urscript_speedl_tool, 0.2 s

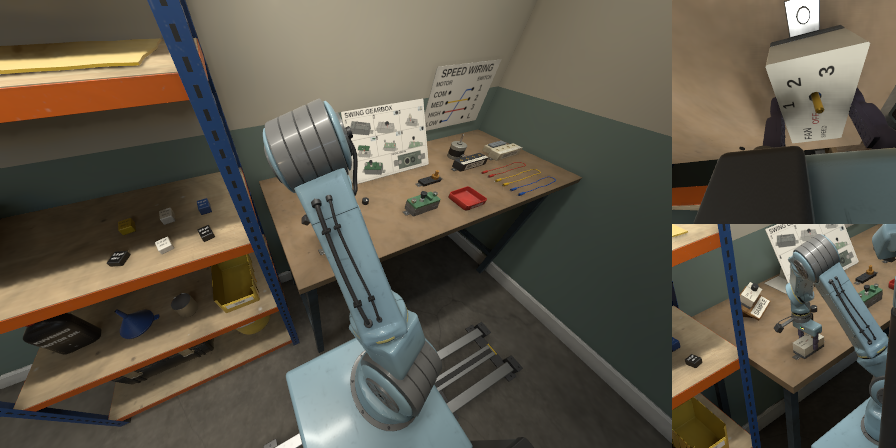R -2 563 507, 0 100 -1, 42 -1 -91, 56. Camera 595, 0 71 70, 100 0 0

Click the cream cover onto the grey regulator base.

speedl(in_tool([0.000, 0.000, 0.000, 0.00, 0.00, 0.00]), a=5)
rq_move(21)
